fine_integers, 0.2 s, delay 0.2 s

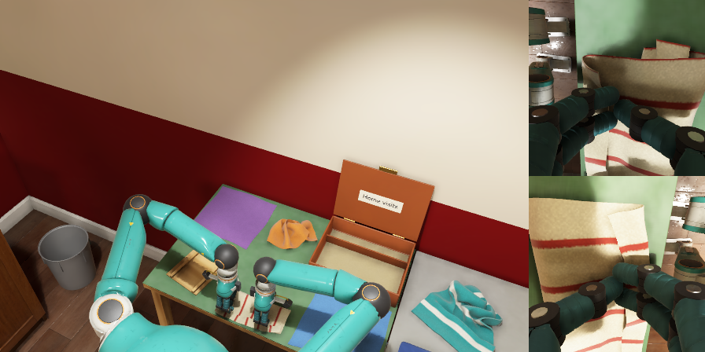R 391 -66 28, -3 0 -100, -99 -10 3, 0, tips 0 -4 142, 12 5 144, -12 4 144. L 386 55 27, -2 0 -100, 100 0 -2, 0, tips 0 6 143, 12 -6 145, -12 -7 145. Base. Camera -341 -406 1336, 68 32 -66, 43 -90 0
39061,-6615,2814,23176,-20904,-428,0,0,-365,14181,1151,484,14381,-1152,426,14429,38639,5511,2735,-22081,-22129,305,0,0,607,14295,1152,-631,14482,-1151,-661,14480,0,0,0

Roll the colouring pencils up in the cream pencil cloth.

39005,-6553,2017,23188,-20912,-403,273,0,-1040,14523,1152,966,14632,-1152,943,14661,38586,5551,1924,-22096,-22137,294,385,0,1133,14541,1152,-982,14642,-1152,-993,14666,0,1,0
